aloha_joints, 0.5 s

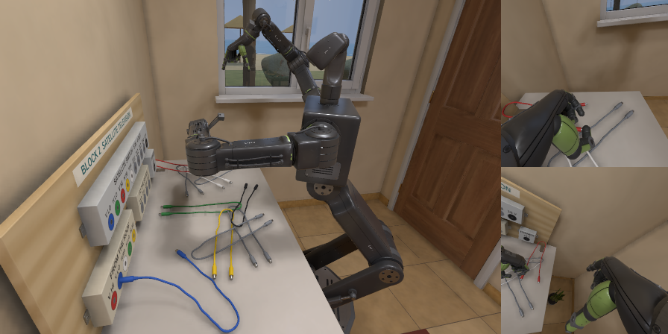R joints 144 53 -95 93 -79 98 -140, 431 -275 456, 0 0 -100, 100 0 0, 72, tips 15 -12 123, 15 105 124, 6 44 75, -10 40 66, -21 39 60. L joints 86 24 -91 91 98 -42 28, 469 -88 112, -35 -36 -87, -72 70 0, 10, tips 18 -29 106, 17 -65 108, 6 -44 74, -10 -40 66, -21 -39 60. Torso joints 372. Base. Camera 86 898 574, 19 -87 -45, -97 -23 3
[1.506, 0.416, -1.596, 1.586, 1.714, -0.731, 0.484, 0.11, 0.018, -0.029, 0.106, 0.017, -0.065, 0.108, 0.006, -0.044, 0.074, -0.010, -0.040, 0.066, -0.021, -0.039, 0.060, 2.511, 0.922, -1.657, 1.621, -1.385, 1.709, -2.435, 0.75, 0.015, -0.012, 0.123, 0.015, 0.105, 0.124, 0.006, 0.044, 0.075, -0.010, 0.040, 0.066, -0.021, 0.039, 0.060, 0.372, 0.000, 0.000, 0.000]

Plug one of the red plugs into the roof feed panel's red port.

[1.504, 0.422, -1.594, 1.588, 1.717, -0.730, 0.479, 0.11, 0.018, -0.029, 0.106, 0.017, -0.065, 0.108, 0.006, -0.044, 0.074, -0.010, -0.040, 0.066, -0.021, -0.039, 0.060, 2.510, 0.914, -1.657, 1.619, -1.385, 1.709, -2.431, 0.75, 0.015, -0.012, 0.123, 0.015, 0.106, 0.124, 0.006, 0.044, 0.075, -0.010, 0.040, 0.066, -0.020, 0.039, 0.060, 0.372, 0.006, -0.020, -0.106]
